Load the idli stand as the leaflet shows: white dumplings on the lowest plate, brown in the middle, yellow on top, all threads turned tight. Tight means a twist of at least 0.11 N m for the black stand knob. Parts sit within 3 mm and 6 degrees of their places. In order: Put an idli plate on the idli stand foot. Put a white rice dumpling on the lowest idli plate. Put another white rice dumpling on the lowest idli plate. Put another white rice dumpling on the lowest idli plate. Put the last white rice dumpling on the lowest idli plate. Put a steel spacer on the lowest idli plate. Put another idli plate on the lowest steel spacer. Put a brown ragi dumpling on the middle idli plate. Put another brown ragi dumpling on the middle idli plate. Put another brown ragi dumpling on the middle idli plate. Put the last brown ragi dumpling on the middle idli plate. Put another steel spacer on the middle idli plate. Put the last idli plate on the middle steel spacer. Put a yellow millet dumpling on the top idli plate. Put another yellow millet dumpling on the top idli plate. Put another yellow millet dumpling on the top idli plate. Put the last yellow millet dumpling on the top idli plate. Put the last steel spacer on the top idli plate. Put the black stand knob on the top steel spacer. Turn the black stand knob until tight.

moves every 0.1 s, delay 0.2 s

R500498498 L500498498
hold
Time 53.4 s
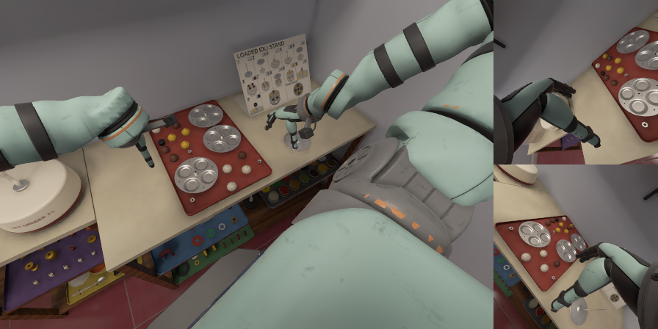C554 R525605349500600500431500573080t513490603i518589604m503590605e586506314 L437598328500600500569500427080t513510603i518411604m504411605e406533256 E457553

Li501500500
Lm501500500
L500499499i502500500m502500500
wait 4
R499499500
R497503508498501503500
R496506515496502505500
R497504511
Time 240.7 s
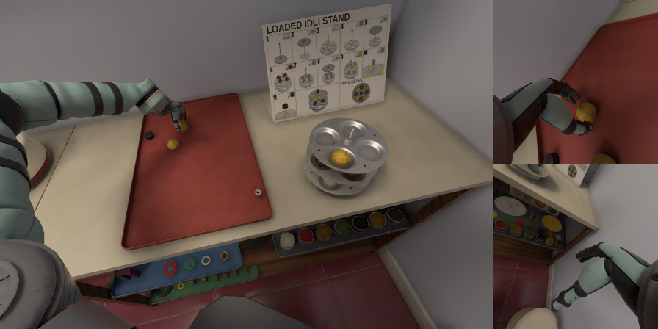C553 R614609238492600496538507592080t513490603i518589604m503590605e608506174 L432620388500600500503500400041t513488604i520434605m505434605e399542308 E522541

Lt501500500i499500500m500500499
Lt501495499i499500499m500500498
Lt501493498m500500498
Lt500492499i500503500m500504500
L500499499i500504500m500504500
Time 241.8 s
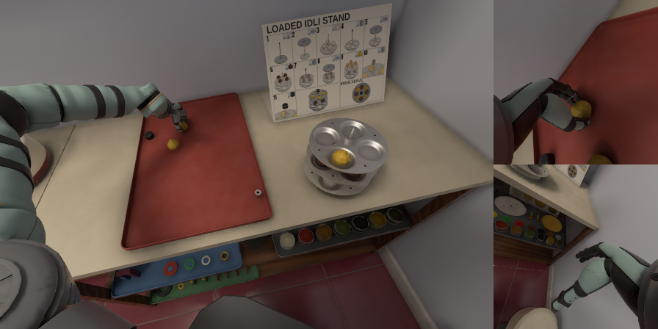C553 R614609238492600496538507592080t513490603i518589604m503590605e608506173 L432618388500600500503500400030t513482604i520439605m505439605e399540307 E522541

L542474482500510500500t500493499i499504499m500505499
L552480479500512500500
L557484478499513500500
L558487478499514500500
L558487478500513499500
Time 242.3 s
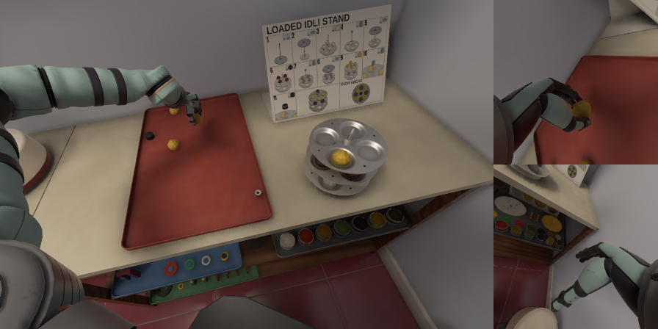C553 R614609239492600496538507592080t513490603i518589604m503590605e608506174 L456606379500600500484500401029t513482604i520440605m505440605e401535308 E522541

L558487478500513499500
L557487478499513500500
L557487479499513500500e532495515
L557487479500513499500e535493514
L557486479500512499500e536497513
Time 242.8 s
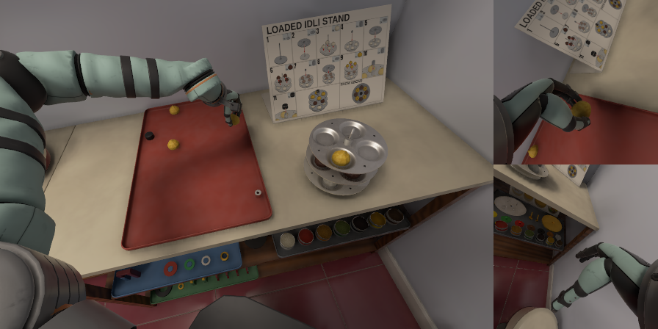C553 R614609239492600496538507592080t513490603i518589604m503590605e608506174 L488600368499600500460500408029t513482604i520440605m505440605e414533316 E522541

L557486480500512500500e538500512
L557484480500512499500e541498510
L556483480500512499500
L556482481500512499500
L556482481500512499500
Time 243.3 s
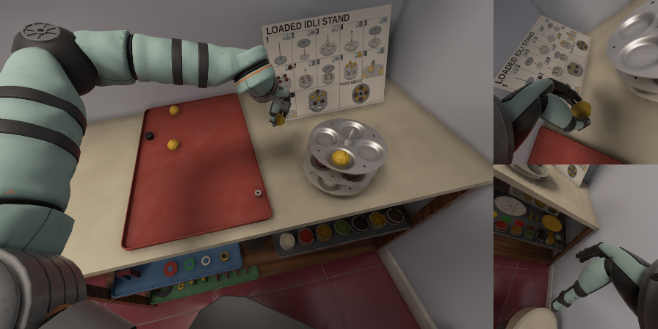C553 R614609238492600496538507592080t513490603i518589604m503590605e607506174 L520592357500600500440500420028t513482604i520441605m505441605e435530321 E522541

L556482481501512499500
L555483482501512500500
L552486483500511499500
L540498487500508499500
L527507491501506499500
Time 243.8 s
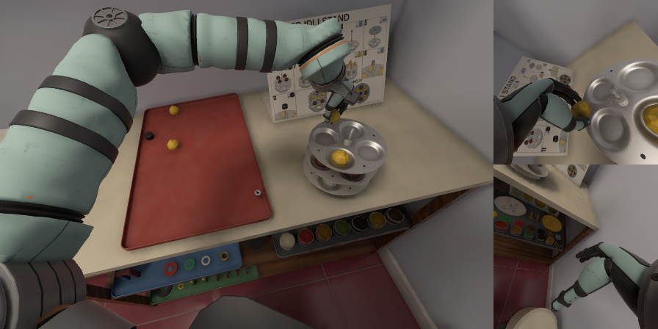C553 R614609239492600496538507592080t513490603i518589604m503590605e607506174 L551584347499600499423499436028t513482604i520441605m505441605e460529320 E522541

L513506496
L502502499
hold
hold
hold
